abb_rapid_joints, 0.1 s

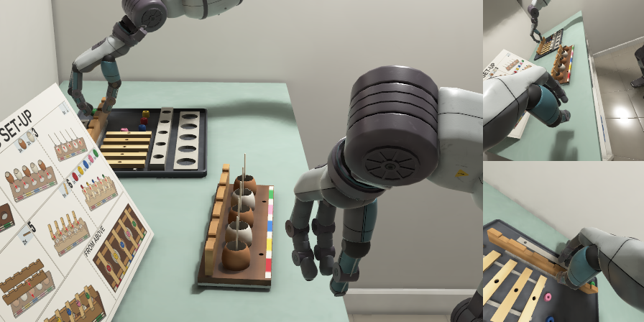R joints 84 55 -91 65 66 -40 35, 848 -547 78, 0 0 -100, 98 -22 1, 22, tips 21 37 153, 34 79 155, 9 79 154. L joints 48 54 -32 92 94 -82 -60, 638 349 141, 0 0 -100, -15 99 0, 20, tips 21 -38 153, 30 -78 155, 6 -78 154. Torso joints 554. Base. Camera 923 974 559, -25 -89 -38, -96 26 2
T_ROB_R: MoveAbsJ [83.7,55.0,-90.6,64.9,65.8,-40.1,35.3], vmax, fine, tool0;
T_ROB_R: g_MoveTo 21.7;
T_ROB_R: Set_thumb [21.4,36.7,152.9];
T_ROB_R: Set_index [33.5,79.0,154.8];
T_ROB_R: Set_middle [9.4,78.8,154.3];
T_ROB_L: MoveAbsJ [47.6,54.1,-32.4,91.6,94.5,-81.9,-60.3], vmax, fine, tool0;
T_ROB_L: g_MoveTo 19.7;
T_ROB_L: Set_thumb [21.2,-37.9,153.0];
T_ROB_L: Set_index [29.8,-77.7,154.6];
T_ROB_L: Set_middle [5.9,-78.4,154.1];
Set_torso [553.9];
Set_base [0.0,0.0,0.0];

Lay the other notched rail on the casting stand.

T_ROB_R: MoveAbsJ [82.8,54.6,-90.4,64.3,65.3,-39.2,35.7], vmax, fine, tool0;
T_ROB_R: g_MoveTo 21.2;
T_ROB_R: Set_thumb [21.4,36.6,152.9];
T_ROB_R: Set_index [33.5,77.9,154.8];
T_ROB_R: Set_middle [9.4,78.7,154.3];
T_ROB_L: MoveAbsJ [47.6,54.1,-32.3,91.7,94.5,-81.9,-60.3], vmax, fine, tool0;
T_ROB_L: g_MoveTo 20.2;
T_ROB_L: Set_thumb [21.0,-37.9,153.0];
T_ROB_L: Set_index [29.8,-77.9,154.7];
T_ROB_L: Set_middle [6.0,-78.5,154.1];
